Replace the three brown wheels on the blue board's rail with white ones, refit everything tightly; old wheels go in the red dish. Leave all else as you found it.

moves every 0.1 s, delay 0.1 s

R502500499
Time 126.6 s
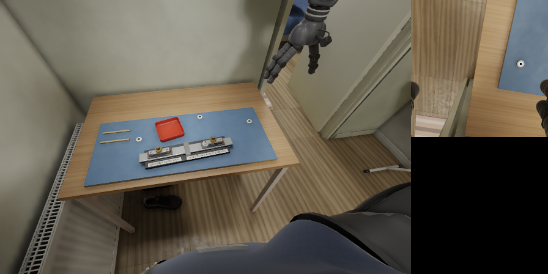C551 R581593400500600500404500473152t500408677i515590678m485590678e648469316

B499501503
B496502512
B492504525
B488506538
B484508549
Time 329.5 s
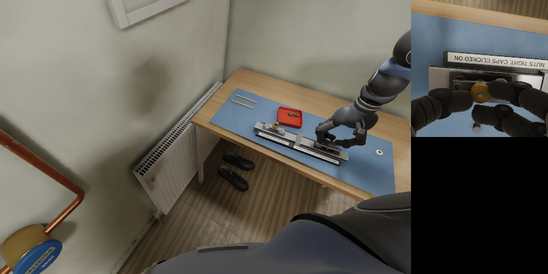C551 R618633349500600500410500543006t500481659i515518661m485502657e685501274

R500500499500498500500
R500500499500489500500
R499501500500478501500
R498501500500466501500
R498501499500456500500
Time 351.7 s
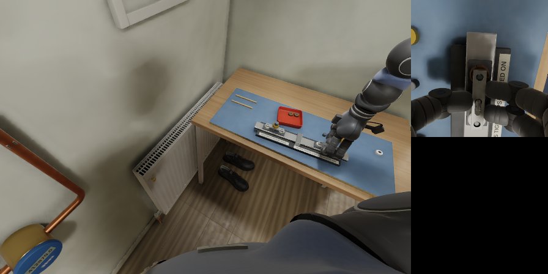C551 R617639347500600500455500411010t500482657i515515660m485515660e687505275

hold
hold
R501499499i500492496
R501498499
R502494499
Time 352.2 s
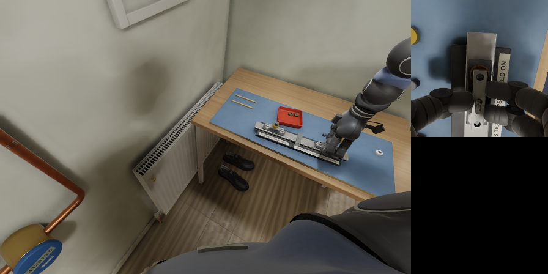C551 R616638347500600500455500411009t500483658i515514660m485515660e687505275

R502490499
R501485499
R501480500500499500500
R500476501500498500500
R496475505500496500500
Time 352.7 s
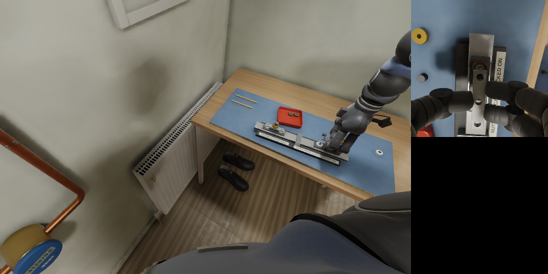C551 R616627348500600500456500410009t500483658i515514660m485515660e686500271

R489482515500491500500
R483491522500486500500
R484499521500487500500
R489501515500490500500
R492501510500491500500e501533532
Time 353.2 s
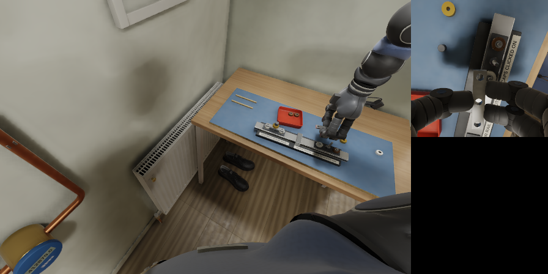C551 R609623357500600500474500403009t500483658i515514660m485515660e686509282

R493501509500492500500e500530530
R493501510500493500500e496516529
R492501511500493500500e490496529
R491501512500492500500e485478528
R490501513501491500500e480467528
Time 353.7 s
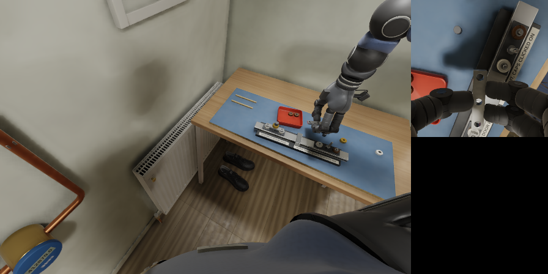C551 R603623364500600500490500401009t500483658i515514660m485515660e685514292

R488500515501489500500e477469532
R486500517500488501500e476469533
R486501518500488501500e474471534
R486501519501488501500
R484501522501486501500
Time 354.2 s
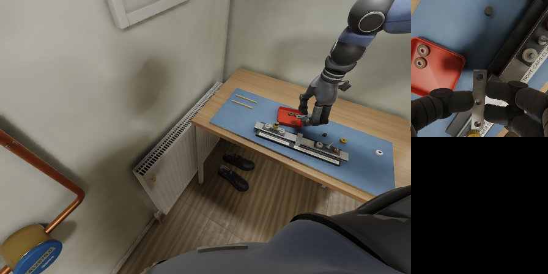C551 R595624373500600500509500400009t500483658i515514660m485515660e675501305

R479500527501483501500
R474500532500480501500
R469503537500476501500
R467508541501474501500
R466515543501473501500
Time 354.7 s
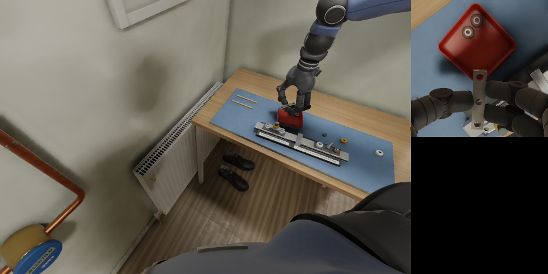C551 R580625391500600499547499412009t500483658i515514660m485515660e655487325

R465523544501472501500
R466528542501473501500
R468527539502475501500e447508550
R474521534502479501500
R482512524502485501500
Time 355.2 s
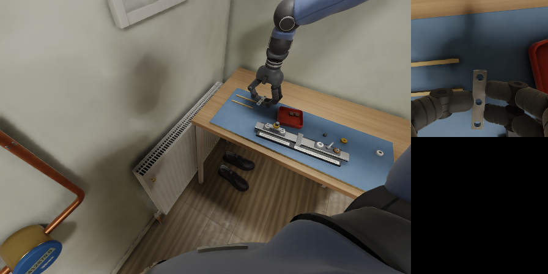C551 R563638412500600499582499442009t500483658i515514660m485515660e630486349

R490504513502491501500
R497500505
hold
hold
hold
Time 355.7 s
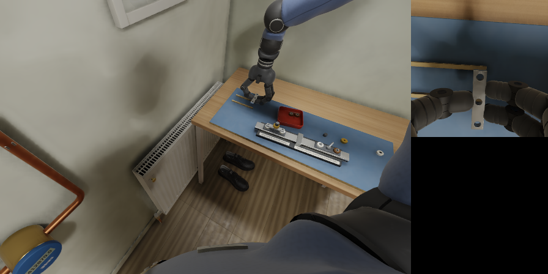C551 R560639416500600500586500449009t500483658i515514660m485515660e626486351

hold
hold
R503501500
hold
hold
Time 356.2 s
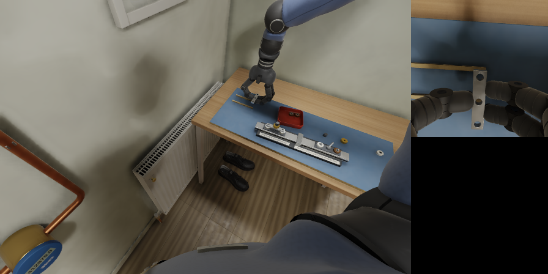C551 R560639416500600500586500449009t500483658i515514660m485515660e626486351

hold
R502505500
R502510500499501500500
R503514500
R502515501
R502514500
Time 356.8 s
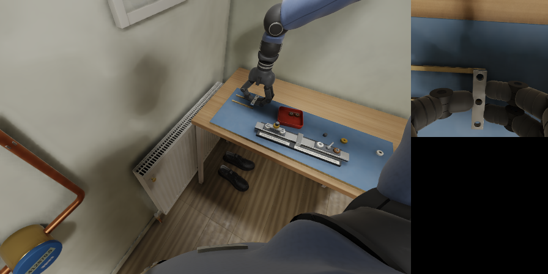C551 R560643417500600499585500448009t500483658i515514660m485515660e625489354

R502511499
R502506499
R501503499t500506497i500494497m500494497
R501502499t500502499i500498499m500498499
Rt500499500i500501500m500501500
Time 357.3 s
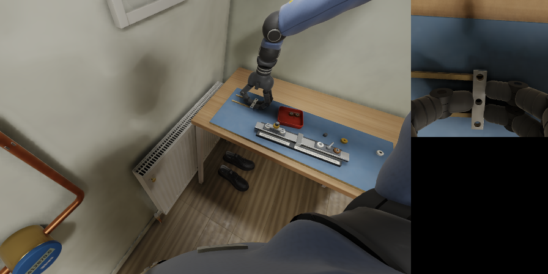C551 R560647416500600499585500448010t500482658i515514660m485515660e624491355

Rt500498500i500502500m500502500
Rt500497500i500503500m500503500
Rt500496500i500504500m500504500
Rt500495500i500506500m500506500
Rt500497500
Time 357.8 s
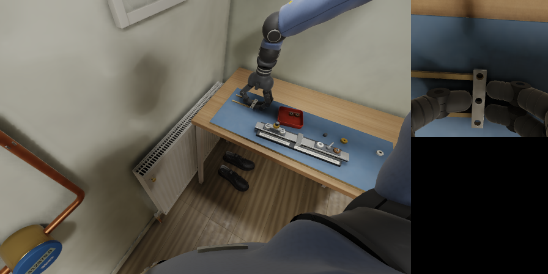C551 R560647417500600499585500448018t500478659i515518660m485519660e625491355

hold
R501500499
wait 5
R501500499
R500500499
hold
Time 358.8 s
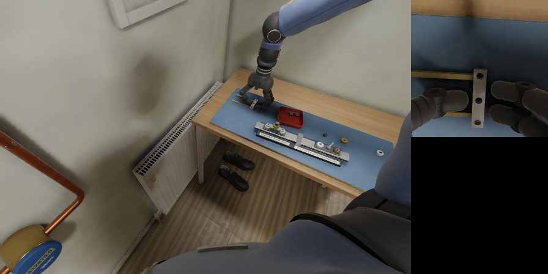C551 R560647416500600499585500448024t500476659i515522660m485523660e624491355

hold
hold
R502496499
R502490499i500501500
R502479498
R504470495500499500500e496489496
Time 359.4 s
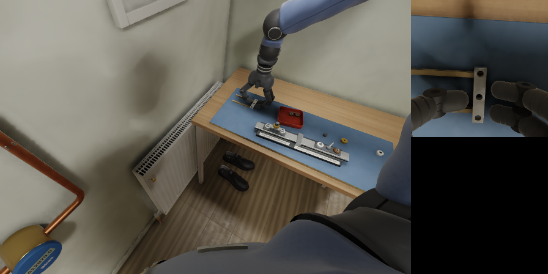C551 R560643416500600500585500448025t500476659i515523660m485523660e625488352

R512465487500495500500e504486489
R520464479500491500500e511483481
R530470469500486500500e518485475
R536480460500483499500e524490472
R542490455499481499500
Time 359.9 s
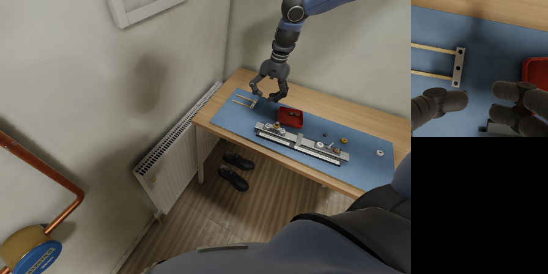C551 R573626401500600501595501469025t500476659i515523660m485523660e640480336

R543497454499480500500
R543501455499480500500
R542501456499481499500
R538500460499483499500
R534500462499484499500
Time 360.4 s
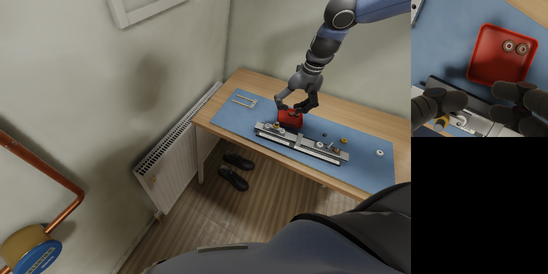C551 R593625379499600500600501503025t500476659i515523661m485523660e661483312

R533501465500485499500
R533501465500485499500e501482476
R534501465499485499500e481457480
R535499463499485498500e469444482
R537499459499483499500e479459476
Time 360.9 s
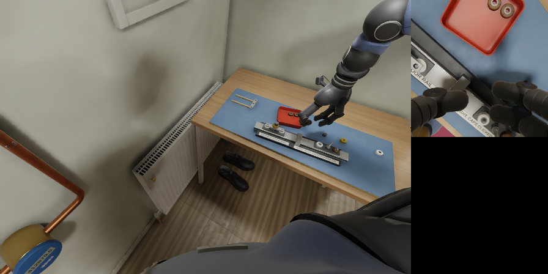C551 R609625360500600500595500531025t500476659i515523661m485523660e663471292

R539499459500482500500e494477470
R538501461500484500500
R532502466500486500500
R522502476499490499500e506503485
R513500486499494499500e506506496
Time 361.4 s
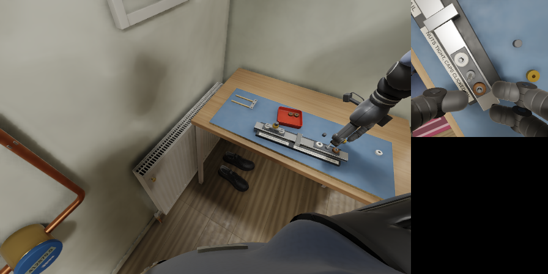C551 R624625344499600500585500553025t500476659i515523661m485523660e664463272

R507501494
hold
hold
R501501499
hold
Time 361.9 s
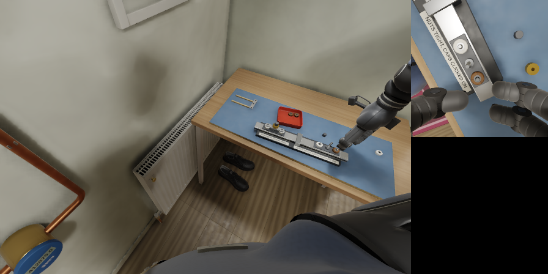C551 R625626343500600500584500554025t500476659i515523661m485523660e665464270

R500504498
R500507498500499500500
R499513498
R499517498
R500521499
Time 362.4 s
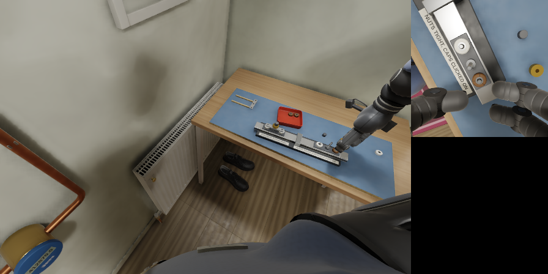C551 R624630342500600499583500555025t500476659i515523661m485523660e666467274

R501522499
R502520499
R501516499
R501510499
R501506499
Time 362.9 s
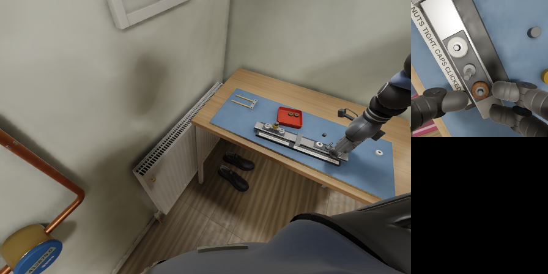C551 R624639342500600499583500555025t500476659i515523661m485523660e670474279

hold
hold
Rt500505500i500494500m500495500
hold
Rm500495500
Rt500503500i500499500m500495500
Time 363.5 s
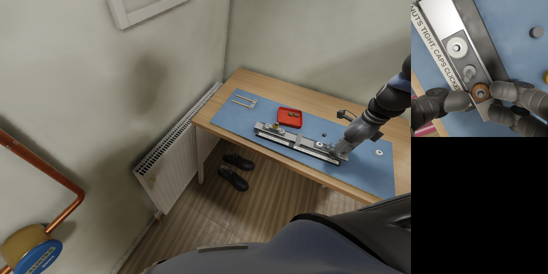C551 R624639342500600500583500555016t500480659i515519661m485518660e670474279

Rt500503500i500500499m500495500
Rt500498500m500495500
Rm500495500
Rm500495500
Rm500495500
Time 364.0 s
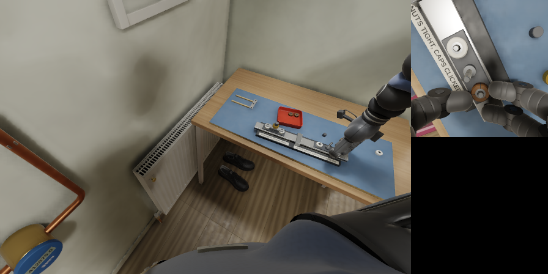C551 R624639342500600500583500555014t500479659i515519660m485512660e670474279

Rt500502499m500500499
Rt500504499i500498499m500500499
Rt500505498i500497498m500499498
Ri500497499
hold
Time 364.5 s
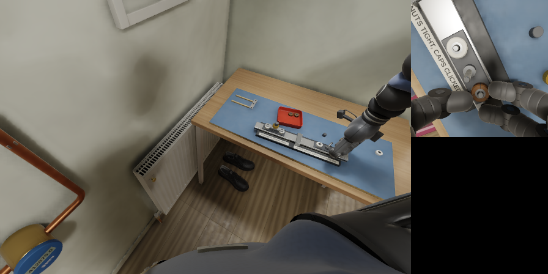C551 R624639342500600500583500555010t500481658i515519660m485509659e670474279

Ri500496499m500499500
Rt500501500i500497499m500500501
Rm500501501
hold
hold
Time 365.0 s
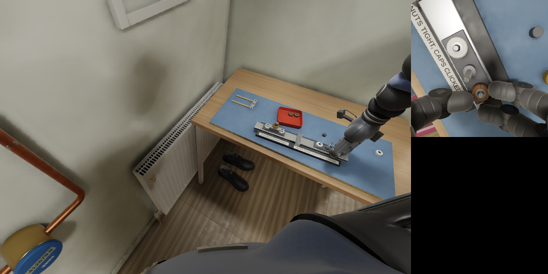C551 R624639342500600500583500555010t500481658i515519660m485509659e670474279

R502500499
R502497499
R501494499
R501490499
R501484499
